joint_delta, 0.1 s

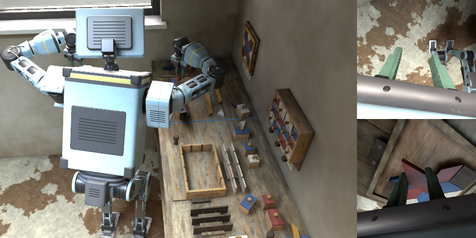R joints 121 48 -83 97 -89 98 79, 539 -266 61, 0 -1 -100, -49 -87 1, 30. L joints -36 112 81 122 105 -97 40, 416 318 114, -1 0 -100, -25 -97 1, 49. Torso joints 351. Base. Camera -1088 -492 1211, 73 10 -68, 16 -99 2

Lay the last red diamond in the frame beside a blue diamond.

R489503497504492489499491 B500500500
